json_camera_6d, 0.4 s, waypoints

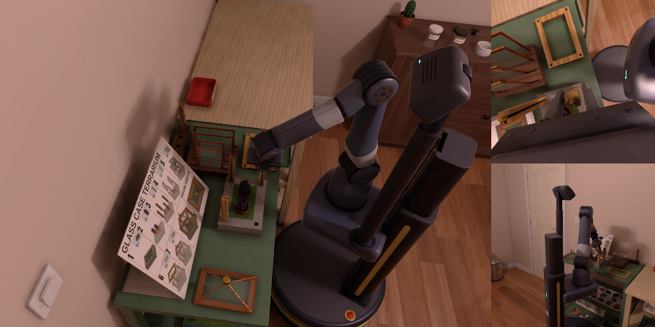R 62 6 1293, 0 27 96, 99 12 -4, 35. Base. Camera 1143, 5 -64 -77
{"arm": {"position": [0.062, 0.006, 1.293], "rotation": [0.125, -0.954, 0.271, 0.992, 0.120, -0.037], "gripper": 0.035}, "base": [0.000, 0.000, 0.000]}

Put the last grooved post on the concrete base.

{"arm": {"position": [0.062, -0.026, 1.250], "rotation": [0.117, -0.955, 0.271, 0.993, 0.113, -0.030], "gripper": 0.035}, "base": [0.000, 0.000, 0.000]}
